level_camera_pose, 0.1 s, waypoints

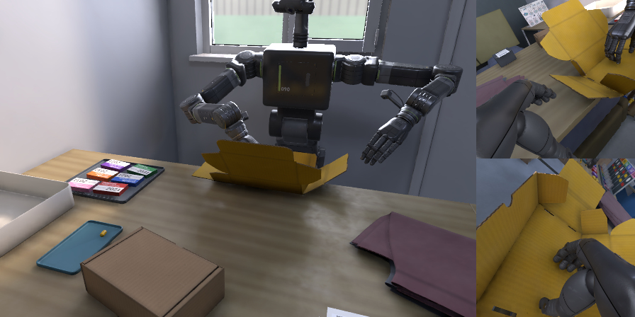R 64 504 1030, -1 100 0, 91 1 -42, 60, tips 15 12 124, 21 89 125, 4 83 125, -12 86 122, -28 88 109. L 423 417 990, -36 93 10, 64 17 75, 96, tips 15 10 124, 21 -102 125, 4 -105 126, -12 -105 121, -28 -103 103. Base. Camera 1321, 0 40 92, 100 0 0
R516626508499600500591501458060t500500500i500500500m500500500r500500500l500500500 L606604498464593510564517575096t500500500i500500500m500500500r500500500l500500500 B500500500

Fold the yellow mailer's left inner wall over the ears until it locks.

R512622510496600502591505458086t500482500i500510501m500517501r500514500l500511496 L604606498463592513561514578084t500492501i500506500m500508500r500506500l501506503
